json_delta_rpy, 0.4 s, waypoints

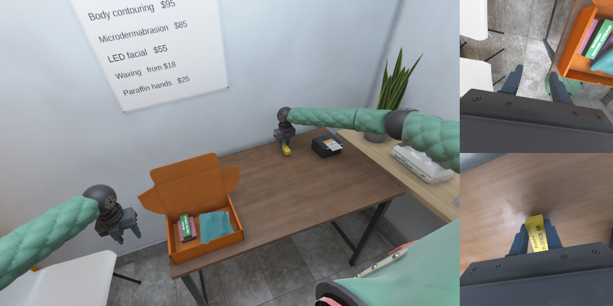R 946 -338 40, 1 0 -100, -15 -99 0, 29. L 623 494 195, 0 0 -100, -9 -100 0, 50. Base. Camera 100 246 856, 74 -22 -64, -37 -92 -12

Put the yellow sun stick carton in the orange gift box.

{"right": {"position": {"x": -134.8, "y": 76.5, "z": 21.6}, "rotation": {"roll": 0.1, "pitch": 0.2, "yaw": 15.4}, "grip": 0.24}, "left": {"position": {"x": -0.6, "y": -0.5, "z": 0.7}, "rotation": {"roll": 0.1, "pitch": 0.0, "yaw": 0.0}}}
